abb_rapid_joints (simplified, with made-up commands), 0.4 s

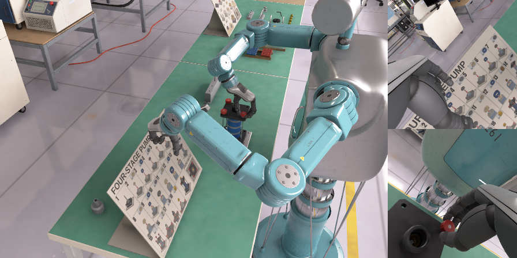R joints 92 12 -95 89 124 -89 -98, 340 -18 990, -1 -1 -100, -99 12 1, 17, tips 15 30 124, 24 62 125, 6 61 125. L joints 64 70 -37 96 88 -76 2, 506 386 1108, -5 -13 -99, -94 34 0, 44, tips 15 -6 124, 15 -87 125, 6 -44 74. Torso joints 338. Base. Camera 191 1106 1783, 24 -75 -62, -95 -30 0
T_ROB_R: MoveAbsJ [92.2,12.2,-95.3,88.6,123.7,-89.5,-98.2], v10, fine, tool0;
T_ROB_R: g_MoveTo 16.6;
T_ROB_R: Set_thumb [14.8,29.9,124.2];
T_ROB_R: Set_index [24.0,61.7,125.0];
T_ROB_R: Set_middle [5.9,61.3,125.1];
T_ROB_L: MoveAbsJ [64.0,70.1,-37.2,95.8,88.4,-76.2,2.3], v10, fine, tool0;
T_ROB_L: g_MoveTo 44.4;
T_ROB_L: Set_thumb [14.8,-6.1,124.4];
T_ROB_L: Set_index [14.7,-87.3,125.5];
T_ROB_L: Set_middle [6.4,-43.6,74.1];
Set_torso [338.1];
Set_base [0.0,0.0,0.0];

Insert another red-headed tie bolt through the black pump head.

T_ROB_R: MoveAbsJ [93.6,26.8,-96.8,105.2,118.2,-62.6,-62.6], v200, fine, tool0;
T_ROB_R: g_MoveTo 1.7;
T_ROB_R: Set_thumb [15.8,46.4,119.2];
T_ROB_R: Set_index [22.0,53.7,122.1];
T_ROB_R: Set_middle [5.6,52.8,121.5];
T_ROB_L: MoveAbsJ [64.2,70.1,-37.2,95.6,88.5,-76.3,2.2], v10, fine, tool0;
T_ROB_L: g_MoveTo 44.0;
T_ROB_L: Set_thumb [14.8,-6.2,124.4];
T_ROB_L: Set_index [14.7,-87.5,125.5];
T_ROB_L: Set_middle [6.4,-43.4,73.7];
Set_torso [337.1];
Set_base [0.1,0.1,0.0];
